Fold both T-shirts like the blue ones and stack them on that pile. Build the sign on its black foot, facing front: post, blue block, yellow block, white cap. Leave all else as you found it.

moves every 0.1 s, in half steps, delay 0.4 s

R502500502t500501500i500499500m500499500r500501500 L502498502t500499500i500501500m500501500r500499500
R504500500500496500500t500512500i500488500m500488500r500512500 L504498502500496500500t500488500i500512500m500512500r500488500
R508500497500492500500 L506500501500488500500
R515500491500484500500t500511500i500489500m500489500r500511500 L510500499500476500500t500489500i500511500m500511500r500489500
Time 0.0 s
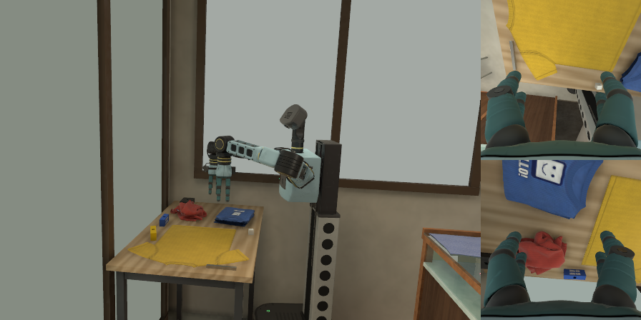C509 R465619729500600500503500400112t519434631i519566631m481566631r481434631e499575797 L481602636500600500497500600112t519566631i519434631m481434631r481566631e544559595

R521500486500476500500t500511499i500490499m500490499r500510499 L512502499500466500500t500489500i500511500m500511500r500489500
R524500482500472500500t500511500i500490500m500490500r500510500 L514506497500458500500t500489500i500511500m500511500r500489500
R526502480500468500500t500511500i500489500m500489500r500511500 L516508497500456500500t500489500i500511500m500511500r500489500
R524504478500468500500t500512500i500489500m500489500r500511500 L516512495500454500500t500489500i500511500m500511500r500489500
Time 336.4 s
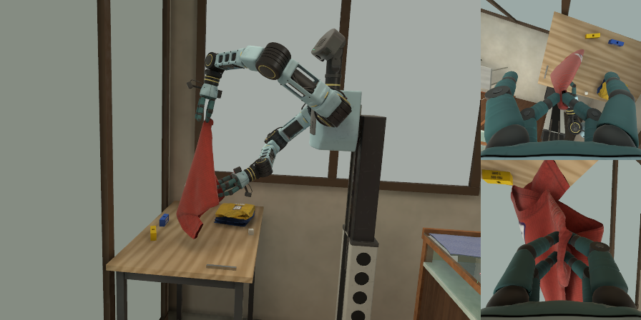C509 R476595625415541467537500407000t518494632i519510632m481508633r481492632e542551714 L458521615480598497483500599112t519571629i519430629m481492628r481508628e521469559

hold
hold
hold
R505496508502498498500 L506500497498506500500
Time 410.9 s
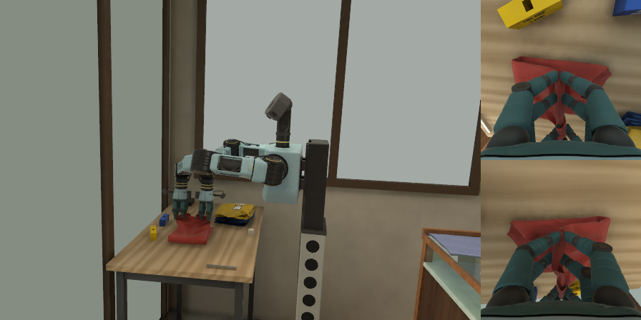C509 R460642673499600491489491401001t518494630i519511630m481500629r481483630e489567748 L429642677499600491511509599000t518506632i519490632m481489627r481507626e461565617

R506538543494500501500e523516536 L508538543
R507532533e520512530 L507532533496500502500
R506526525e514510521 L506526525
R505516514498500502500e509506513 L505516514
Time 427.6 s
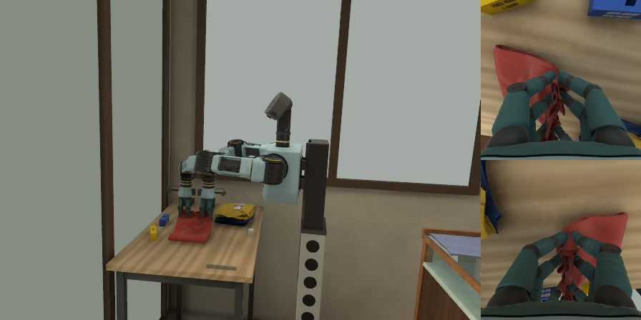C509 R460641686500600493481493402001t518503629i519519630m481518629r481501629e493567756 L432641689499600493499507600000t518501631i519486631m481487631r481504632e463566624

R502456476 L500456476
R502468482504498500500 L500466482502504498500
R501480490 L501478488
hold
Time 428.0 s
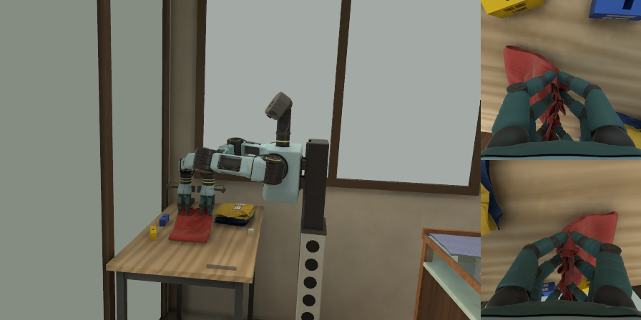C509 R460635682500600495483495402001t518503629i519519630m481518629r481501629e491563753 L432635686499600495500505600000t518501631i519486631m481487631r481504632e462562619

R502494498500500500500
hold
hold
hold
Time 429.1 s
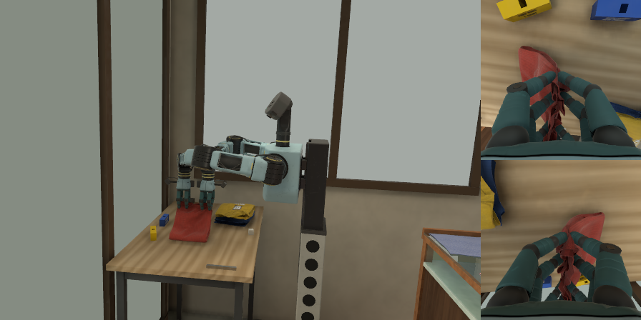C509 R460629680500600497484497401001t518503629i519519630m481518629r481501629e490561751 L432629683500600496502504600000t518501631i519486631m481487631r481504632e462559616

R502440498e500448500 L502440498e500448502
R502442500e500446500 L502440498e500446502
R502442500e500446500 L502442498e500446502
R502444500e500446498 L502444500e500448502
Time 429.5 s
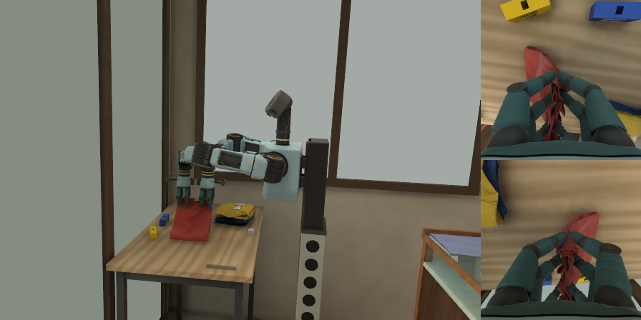C509 R460624680500600497484497401001t518503629i519519630m481518629r481501629e491555751 L432624683500600496502504600000t518501631i519486631m481487631r481504632e462554616

R502444500e498448498 L502444500e500448502
R502440498e498444498 L502440500e500444502
R502440498e498442498 L502440498e500442502
R502438498e498440498 L502438498e500440502
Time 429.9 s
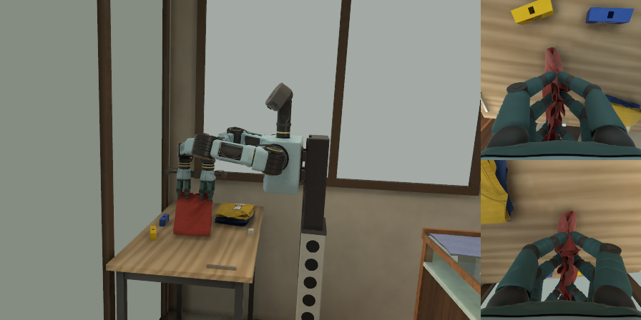C509 R460615680500600496484496401001t518503629i519519630m481518629r481501629e491547751 L432615683500600496502504600000t518501631i519486631m481487631r481504632e462545615

R502438500e500438498 L502438498e500440502
R502438500e500440500 L502438498e500442502
R502440500e500440500 L502440498e500442504
R502446500e498444498 L504446500e500446504
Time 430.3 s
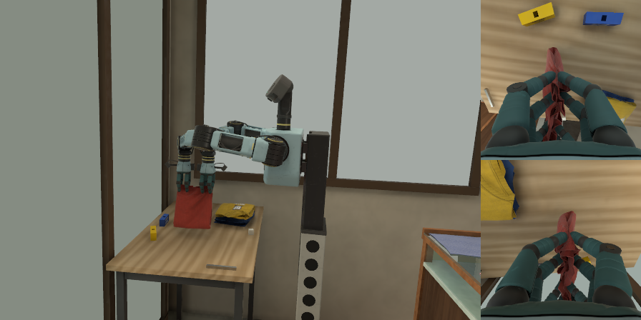C509 R460606680500600497484497401001t518503629i519519630m481518629r481501629e491538751 L432606683500600496502504600000t518501631i519486631m481487631r481504632e462536616

R502460498e498454498 L504458500e500456504
R502476498
L502488498
hold
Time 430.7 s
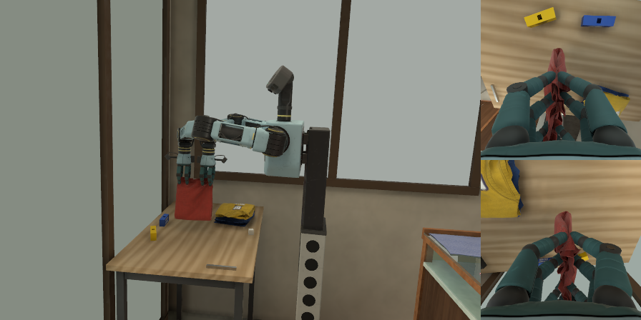C509 R460597680500600497484497401001t518503629i519519630m481518629r481501629e491529751 L431597683500600496502504600000t518501631i519486631m481487631r481504632e462527616

hold
hold
hold
hold
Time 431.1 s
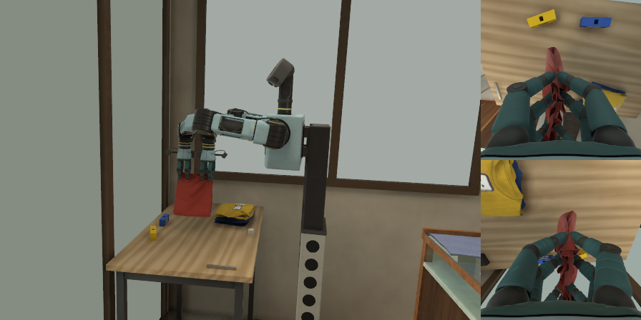C509 R460593680500600497484497401001t518503629i519519630m481518629r481501629e490525751 L432593683500600496502504600000t518501631i519486631m481487631r481504632e462523616

B497497496
B488488485
B477477471
R513494509 B470469462
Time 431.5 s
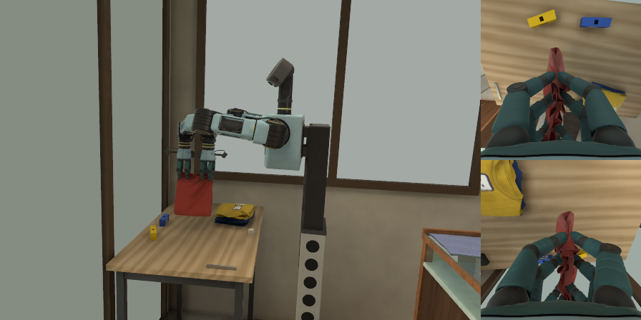C509 R460593680500600497484497401001t518503629i519519630m481518629r481501629e490525751 L432593683500600496502504600000t518501631i519486631m481487631r481504632e462523616

B471470462
B478478472
B490490487
hold
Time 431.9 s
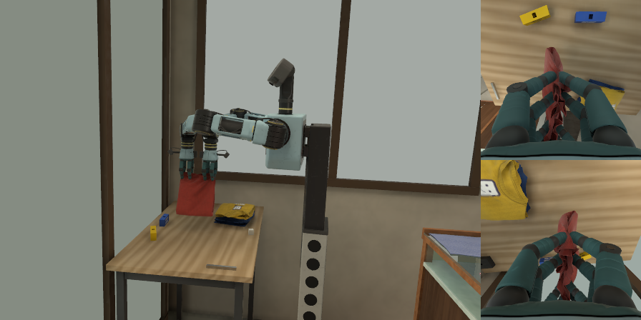C509 R467594688500600497478497402001t518503629i519519630m481518629r481501629e507525762 L439594693500600497508503600000t518501631i519486631m481487631r481504632e468523629

hold
hold
hold
hold
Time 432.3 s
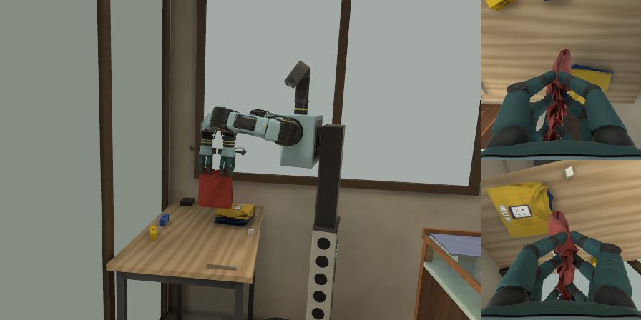C509 R482592704498600496472496404001t518503629i519519630m481518629r481501629e518525768 L454592711499600496515505599000t518501631i519486631m481487631r481504632e473524638

hold
hold
hold
hold
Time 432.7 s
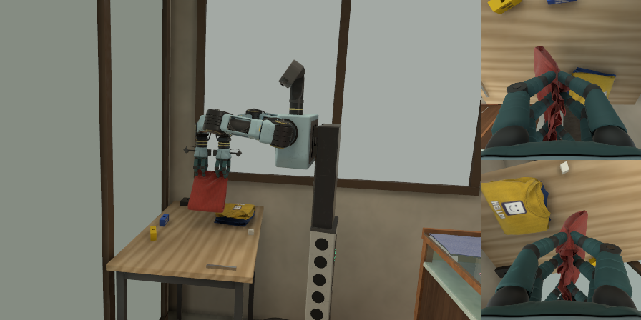C509 R479593701500600497472497404001t518503629i519519630m481518629r481501629e518525769 L451593708500600497514503599000t518501631i519486631m481487631r481504632e473523638

hold
hold
hold
hold
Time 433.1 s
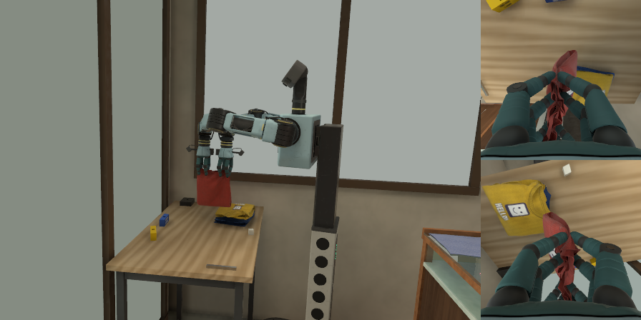C509 R479593702499600497472497404001t518503629i519519630m481518629r481501629e518525768 L451593708500600496514504599000t518501631i519486631m481487631r481504632e473523638

hold
hold
hold
hold
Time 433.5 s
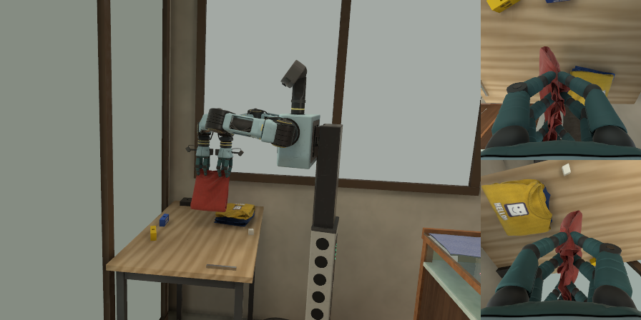C509 R480593702499600497472496404001t518503629i519519630m481518629r481501629e518525768 L452593708499600496514504599000t518501631i519486631m481487631r481504632e473523638

hold
hold
hold
hold
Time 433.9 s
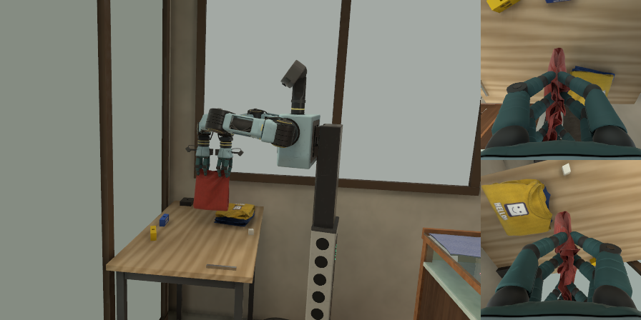C509 R479593702499600497472497404001t518503629i519519630m481518629r481501629e518525768 L451593708500600496514504599000t518501631i519486631m481487631r481504632e473523638

hold
hold
hold
hold
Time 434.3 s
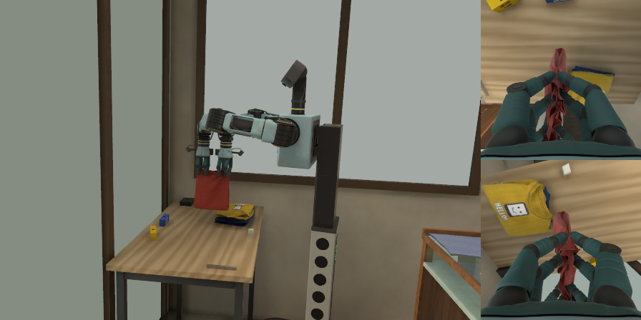C509 R479593702499600497472497404001t518503629i519519630m481518629r481501629e518525768 L452593708500600496514504599000t518501631i519486631m481487631r481504632e473523638

hold
hold
hold
hold
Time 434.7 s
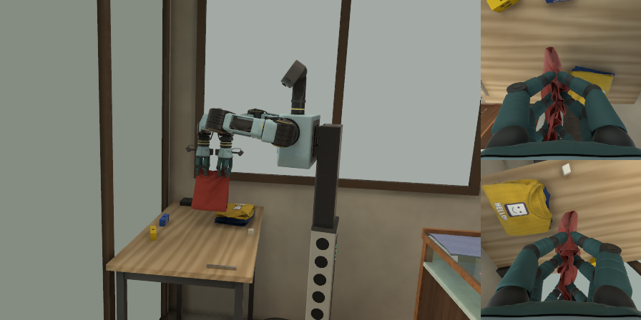C509 R479593702499600497472497404001t518503629i519519630m481518629r481501629e518525768 L452593708500600496514504599000t518501631i519486631m481487631r481504632e473523638

hold
hold
hold
hold
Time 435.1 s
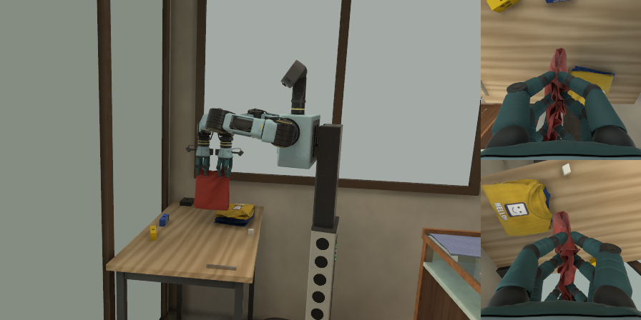C509 R479593702499600497472497404001t518503629i519519630m481518629r481501629e518525768 L452593708500600496514504599000t518501631i519486631m481487631r481504632e473523638

hold
hold
hold
hold
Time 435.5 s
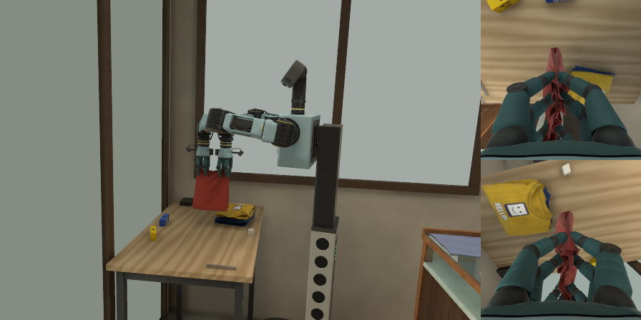C509 R479593702499600497472497404001t518503629i519519630m481518629r481501629e518525768 L452593708500600496514504599000t518501631i519486631m481487631r481504632e473523638

hold
hold
hold
hold
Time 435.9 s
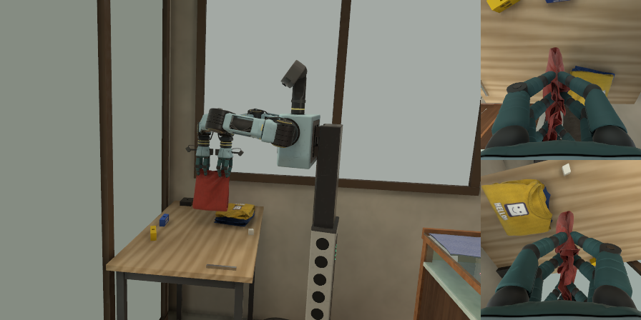C509 R479593702499600497472497404001t518503629i519519630m481518629r481501629e518525768 L452593708500600496514504599000t518501631i519486631m481487631r481504632e473523638

hold
hold
hold
hold
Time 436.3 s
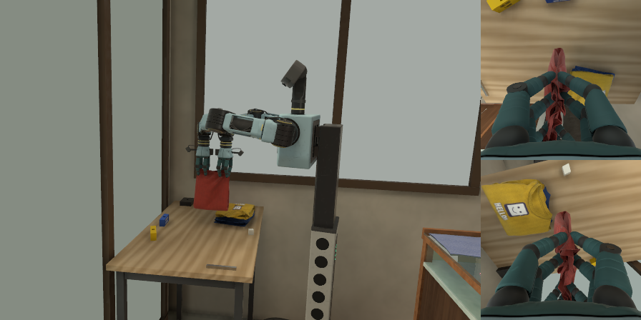C509 R479593702499600497472497404001t518503629i519519630m481518629r481501629e518525768 L452593708500600496514504599000t518501631i519486631m481487631r481504632e473523638

hold
hold
hold
hold
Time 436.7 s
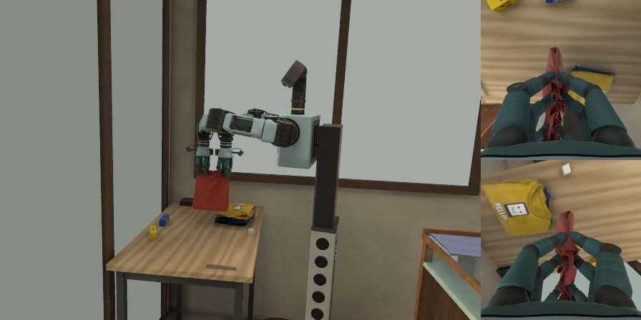C509 R479593702499600497472497404001t518503629i519519630m481518629r481501629e518525768 L452593708500600496514504599000t518501631i519486631m481487631r481504632e473523638

hold
hold
hold
hold
